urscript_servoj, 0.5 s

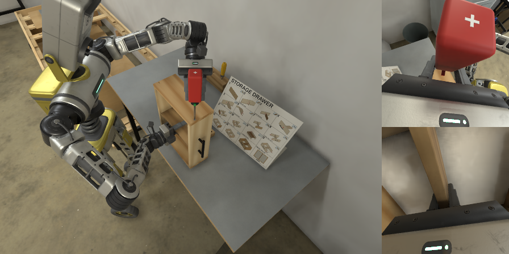R joints 66 34 -116 115 -55 -56 30, 435 21 190, 75 66 0, 0 0 100, 15. L joints 104 13 -71 69 115 -74 -25, 491 -90 491, 5 -72 -69, -100 -7 -1, 42. Torso joints 478. Base. Camera 521 -593 1001, -5 60 -80, 100 8 0
servoj([1.1565, 0.5944, -2.0302, 2.0026, -0.9624, -0.9860, 0.5172]) # right
rq_move(221) # right
servoj([1.8174, 0.2336, -1.2371, 1.2099, 2.0110, -1.2830, -0.4383]) # left
rq_move(158) # left
set_torso([0.478])
set_base([0.000, 0.000, 0.0000])

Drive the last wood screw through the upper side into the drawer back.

servoj([1.1565, 0.5938, -2.0309, 2.0059, -0.9626, -0.9893, 0.5118]) # right
rq_move(255) # right
servoj([1.8578, 0.1883, -1.1998, 1.0914, 2.0384, -1.3710, -0.4926]) # left
rq_move(252) # left
set_base([0.000, 0.000, 0.0001])
